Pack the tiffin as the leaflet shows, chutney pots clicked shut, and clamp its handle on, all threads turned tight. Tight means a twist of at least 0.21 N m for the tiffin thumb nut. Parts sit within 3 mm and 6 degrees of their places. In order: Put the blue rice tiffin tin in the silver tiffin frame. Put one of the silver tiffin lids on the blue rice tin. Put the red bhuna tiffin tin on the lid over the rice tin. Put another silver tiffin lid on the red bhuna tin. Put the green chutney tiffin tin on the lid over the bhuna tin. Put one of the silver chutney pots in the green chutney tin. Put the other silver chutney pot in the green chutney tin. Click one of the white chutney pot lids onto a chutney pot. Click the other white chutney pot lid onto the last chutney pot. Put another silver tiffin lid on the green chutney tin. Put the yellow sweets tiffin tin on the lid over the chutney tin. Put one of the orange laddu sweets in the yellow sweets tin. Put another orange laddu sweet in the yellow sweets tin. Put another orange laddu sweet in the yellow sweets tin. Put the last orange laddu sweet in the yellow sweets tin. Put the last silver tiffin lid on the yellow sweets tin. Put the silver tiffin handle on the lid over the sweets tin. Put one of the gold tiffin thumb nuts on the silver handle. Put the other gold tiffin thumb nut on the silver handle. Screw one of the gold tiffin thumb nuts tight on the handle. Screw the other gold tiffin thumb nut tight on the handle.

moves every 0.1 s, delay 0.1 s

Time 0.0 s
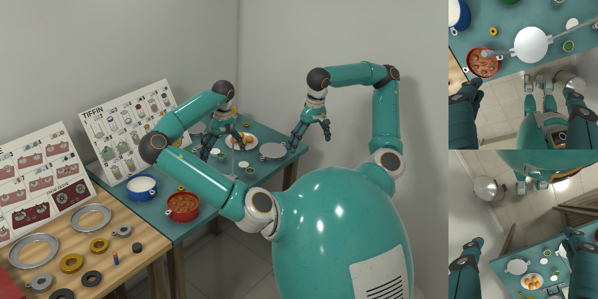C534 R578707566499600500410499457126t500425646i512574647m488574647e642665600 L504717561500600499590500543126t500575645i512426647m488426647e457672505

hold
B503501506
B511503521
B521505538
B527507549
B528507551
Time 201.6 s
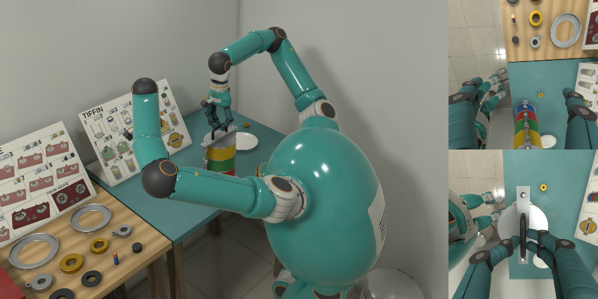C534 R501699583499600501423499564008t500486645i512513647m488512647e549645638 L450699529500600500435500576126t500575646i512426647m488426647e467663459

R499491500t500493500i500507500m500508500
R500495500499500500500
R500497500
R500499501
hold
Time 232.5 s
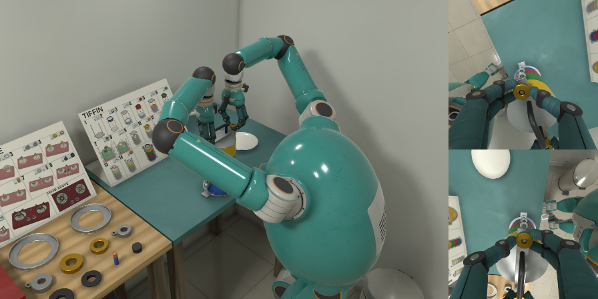C534 R513707596500600500574500433019t500481645i512518646m488517646e560658653 L489709570500600500471500596018t500517644i512483646m488482646e468660499

R500500500501531500500m500492498 L500500500500531501500t500488495m500510497
Rt500510497i500492498m500494498 Li500510497
R500499500500502500500t500508497i500493498m500495498 L499500500500502500500t500489496i500509497m500510497
Rt500508497i500494498 Lt500490496m500509497
Rt500507498m500496499 Li500508497
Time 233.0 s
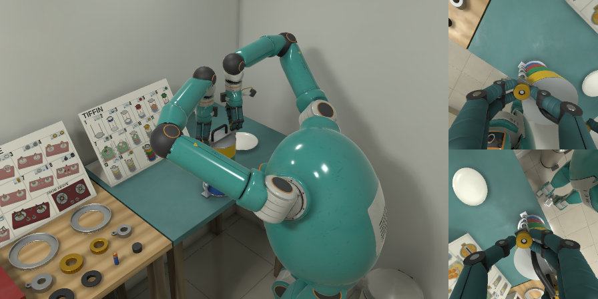C534 R513707597500600501534501406019t500481645i512518646m488517646e561655652 L489709570500600500520500598018t500518645i512483646m488482646e467663500

R500500500500499500500t500505498i500496499m500497499 L500500500500499500500t500493497i500506498m500506498
R500500500500497500500t500502500i500498500m500499500 L500500500500497500500t500497499i500502499m500502499
R500500500500494500500t500499500i500501500m500501500 L499500500500494500500t500501500i500499500m500499500
R500500500500488500500t500498500i500502500m500502500 L499500500500488500500t500502500i500498500m500498500
R500500500500479500500t500497500i500503500m500503500 L499500500500479500500t500502500i500497500m500497500
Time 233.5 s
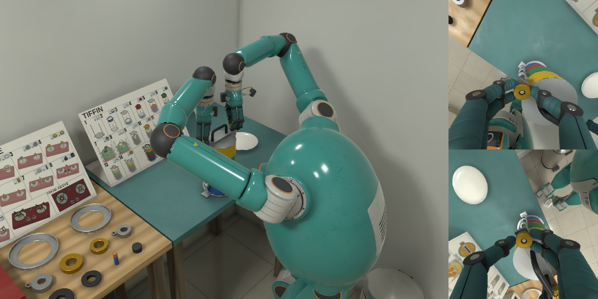C534 R513707596500600500538500408021t500480645i512519647m488518646e561656652 L489709570500600500515500599021t500519645i512482646m488481646e467663500

R499500500500465500500 L500500500500465499500m500498500
R499500499500453499500t500499500i500502500m500502500e495506502 L500500500501453499500e505486495
R500500499500448499500 L499500499501448500500t500501500i500498500
R500500499499446500500t500499500i500501500m500501500 L500499499500446500500t500502500
R500501500499446499500m500501500e495510503 L500500500500446499500
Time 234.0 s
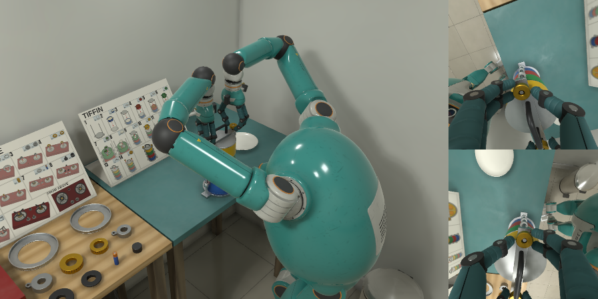C534 R513707596500600501589501455027t500477645i512522647m488521646e559659653 L489709570500600501447500585026t500521645i512479646m488478646e469657498

R500500500500450499500 L500500500500450499500m500499500
R500500499500469500500 L500500499500469500500e506490499
hold
L500500500
R500501500500500500500 L499501500500500500500
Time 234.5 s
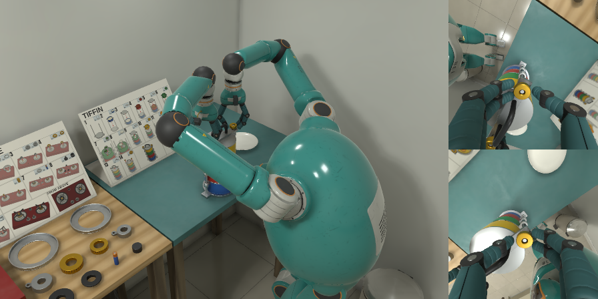C534 R513707596500600500597500522028t500476645i512522647m488522646e557663654 L489709570500600500405500531028t500523645i512478646m488478646e472652497

hold
Rt500504500i500496500m500496500 Lt500497500i500503500m500503500
R501499501500503500500t500504499i500496499m500497500 L501500500500503500500i500504500m500504500
R501499502500506500500t500515495i500488496m500489497 L501500500500506500500t500496500i500504500
R500500501500512500500t500503499i500497499m500498499 L500500500500512500500i500502500
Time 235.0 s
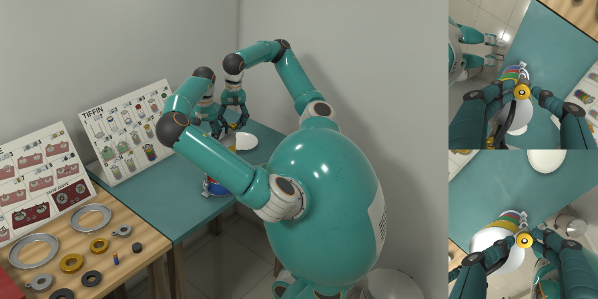C534 R513707596500600500598500521024t500479645i512520647m488520646e557663654 L489709570500600500406500533024t500521645i512480646m488479646e472653497

R500500501500521500500t500510497i500493498m500493498 L500500500500521500500t500489496i500508497m500508497
R500500501501535500500t500516494i500488496m500488496e505493499 L500500500500535500500t500481492i500515495m500514495
R500500501501548500500t500517493i500487496m500487496 L501500501500548500500t500481491i500515494m500515494
R500500501500553501500e507490497 L501500501500553501500t500482492i500514495m500514495
R500500501500554501500t500515494i500488496m500488496 L501500500500554501500t500483494i500512496m500513496
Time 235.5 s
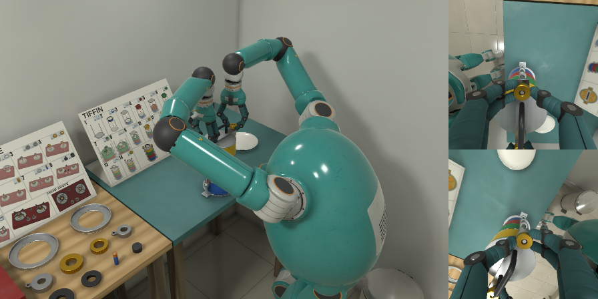C534 R513707597500600501595500468018t500482645i512517646m488518646e558660654 L489709570501600500435500576018t500518644i512483646m488482646e469657498

R501500501500553500500t500513495i500489496m500489496 L501500500499553501500t500484494
R500500501500550500500t500512496m500490497e506491497 L501500500499550500500i500511496m500512496
R500500500501531501500t500511496i500490497 L501500500500531500500t500485494i500510496m500511496
R500500500501511501500m500491497 L500500500500511500500t500487495i500509497m500510497
Rt500510496i500491497 L500500500t500488495i500508497m500509497
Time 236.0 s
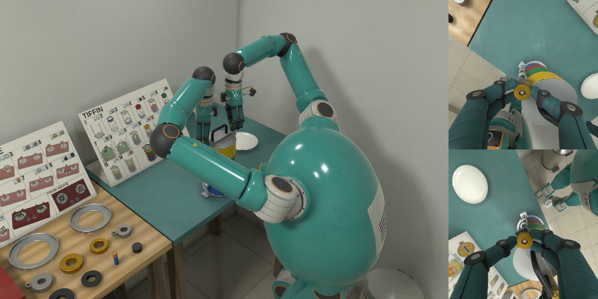C534 R513707597500600500536500407018t500482645i512517646m488518646e562656652 L489709570500600500518500598018t500518645i512483646m488483646e466663500

Rt500509497i500492498m500492498 Lt500489496i500508498m500508498
Rt500507497i500494498m500494498 Lt500492497i500506498m500506498
R500500500500498500500t500502499i500498499m500498499 L500500500500497500500t500497499i500502499m500502499
R500500500500494500500t500499500i500501500m500501500 L500500500500494500500t500501500i500499500m500499500
R499500501500487500500t500498500i500502500m500502500 L500500500500488500500t500502500i500498500m500498500
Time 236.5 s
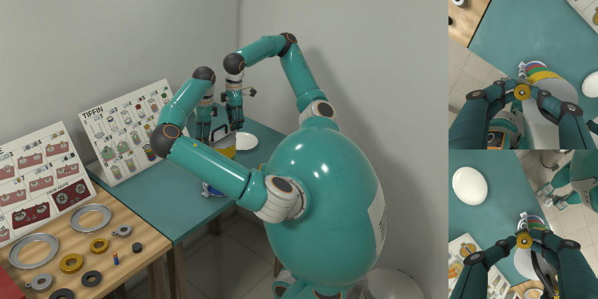C534 R513707597500600500536500407020t500481645i512518646m488518646e562656652 L489709570500600500517500599020t500519645i512482646m488482646e466663500

R499500500500479500500t500498500i500503500m500503500 L500500500500479500500t500502500i500498500m500498500
R500500500500465499500t500498500 L500500500500465500500e503490496
R500500500500453499500 L499500500501453500500t500501500
R500500499500448500500e495507502 L499500499501448500500
R500501499500446499500 L499500499500446499500
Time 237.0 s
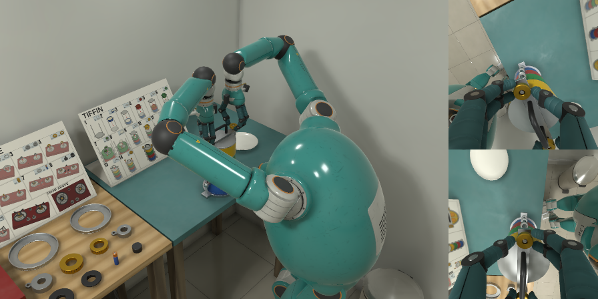C534 R513707597500600500584501446026t500478645i512521646m488521646e560659653 L489709570500600500456500590025t500522645i512480646m488479646e468660499

R500500499500446499500t500499500i500501500 L500499500500446499500t500501500i500499500m500499500e508485497
R500500499499450500500m500501500 L500500500500450500500i500498500
R501500500499469500500t500498500e499504501 L500499500500469500500t500501500m500499500
Lm500499500
Lt500501500
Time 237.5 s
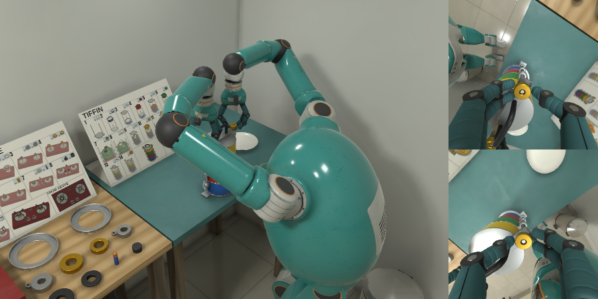C534 R513707597500600500597500522028t500477645i512522646m488522646e557663654 L489709570500600500405500531027t500523645i512478646m488479646e471653498

hold
R499500500t500503500i500496500m500497500 Lt500497500i500503500m500503500
R499500500500502500500t500504500m500496500 L500501500500502500500t500496500i500504500m500504500
R499500499500506500500i500496500 L500501500500506500500
R500500499500513500500m500499500 L500500500500513500500t500494498i500505499m500505499
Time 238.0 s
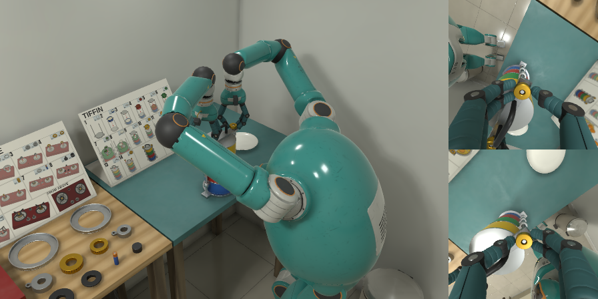C534 R513707596500600500598500520023t500479645i512519646m488520646e557663654 L489709570500600500406500534023t500521645i512480646m488480646e471653498

R500500500500521500500t500512496i500491497m500491497 L500500500500521500500t500485494i500511496m500511496
R500500500501534500500t500520491i500485494m500485494 L500500500500534500500t500480491i500515494m500515494e497505501
R500500500501547500500t500518492m500486495 L501500500500547501500t500483493i500513495m500513495
R500499500501553501500t500514495i500488496m500489497e507490498 L501500500500553501500i500513495m500514495
R500499500500554501500t500511496i500490497m500491498 L501500500500554500500i500513496m500513496
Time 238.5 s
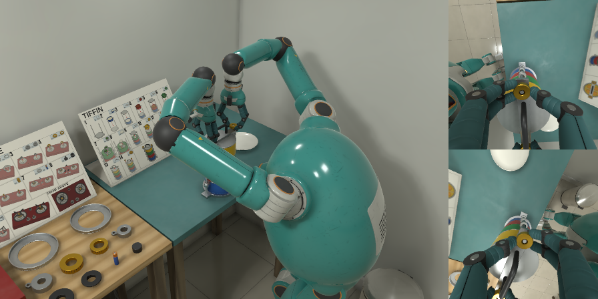C534 R513707597500600501591500459018t500482644i512517646m488518645e558660654 L489709570500600500444500583018t500518644i512483646m488483646e469657498

R500499500500553501500e507490497 L500500500500553500500t500485494i500512496m500512496
R500499500500550501500t500511496i500491497m500492497 L500500500500550501500
R500500500500531500500 L500500500500531501500t500486494i500511496m500511496
R500500500500511500500t500509497i500492498m500493498 Lt500486495
Ri500493498m500494498 L500500500500502500500t500487495i500510497
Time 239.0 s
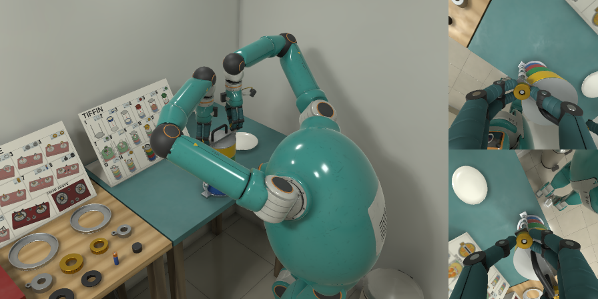C534 R513707597500600500535500406019t500481645i512517646m488518646e561656652 L489709570500600500518500598018t500518644i512483646m488483646e467663500

Lm500510497
Rt500508497
R499500500500499500500t500506498i500495499m500496499 L499500500500499500500t500491497i500507498m500507498
R499500500500497500500t500502500i500498500m500499500 L499500500500497500500t500497499i500503499m500503499
R499500500500494500500t500499500i500501500m500501500 L500500500500494500500t500501500i500499500m500499500
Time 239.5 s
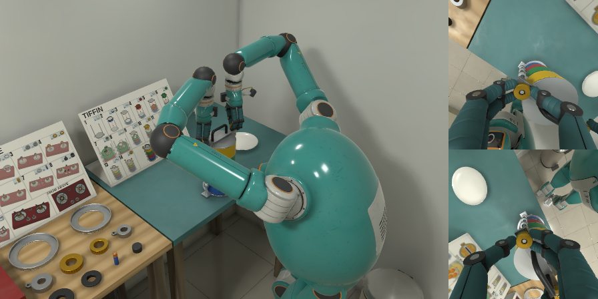C534 R513707597500600500536500407020t500481645i512518646m488518646e561656652 L489709570500600500518500598019t500518645i512482646m488482646e466663500

R499500500500488500500t500498500i500502500m500502500 L499500500500488500500t500502500i500498500m500498500
R499500500500480500500t500498500i500502500m500503500 L499500500500479500500t500502500i500498500m500498500
R500500500500466499500t500498500m500502500e498503501 L500500500500465499500i500498500
R500500500500453499500 L500500500501453499500
R500500499500447500500 L499500500500448500500e507485496
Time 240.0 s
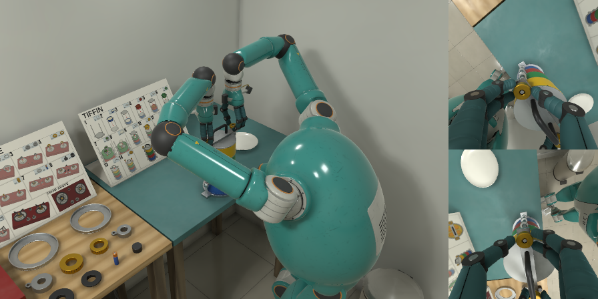C534 R513707597500600500572500431025t500478645i512521647m488521646e560658653 L489710570500600500473500596024t500521645i512480646m488480646e467661500

R500500499500446500500 L500499500500447500500t500501500i500499500m500499500
R501500499500447499500 L500499500501447500500
R500501499500451499500i500501500e495507502 L499501499500451499500t500501500i500499500m500499500
R499500500500469500500 L499500499500469499500t500501500i500499500m500499500
R500500500500489500500t500499500i500502500m500501500 L500500500500489500500
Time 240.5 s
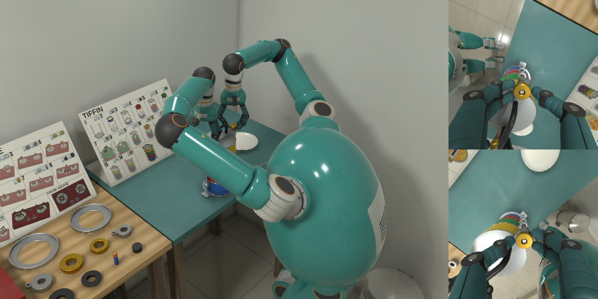C534 R513707596500600501598500518026t500478645i512521647m488521646e557662654 L489709570500600500406500535026t500522645i512479646m488479646e471654498

Lt500501500m500499500
hold
Rt500504500i500495500m500496500 Lt500497500i500503500m500504500
R500500500500502500500t500504499i500496499m500497499 L501499499500503500500i500504500
R500500500500506500500t500514495i500488496m500489497 L501499499500506500500t500496500
R500500500500513500500t500503499i500497499m500498500 L500500500500512500500
